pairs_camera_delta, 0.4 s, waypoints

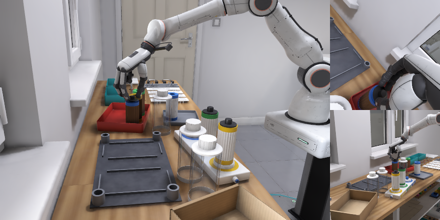R -138 -65 1148, -3 94 33, -88 14 -46, 30, tips 22 41 177, 34 92 179, 9 91 178, -14 57 94, -30 56 84. Base. Camera 484, 3 -94 -33

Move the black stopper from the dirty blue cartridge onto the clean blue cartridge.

position x=+0 y=+4 z=+2 rotation rx=+0.1 ry=+0.0 rz=-0.1 grip=-11 thumb thumb_x=-1 thumb_y=+2 thumb_z=+0 index index_x=+0 index_y=-10 index_z=-1 middle middle_x=+0 middle_y=-8 middle_z=+0 ring ring_x=+0 ring_y=+0 ring_z=+0 little little_x=+0 little_y=+0 little_z=+0 | base forward=+0 left=+0 turn_left=+0.0
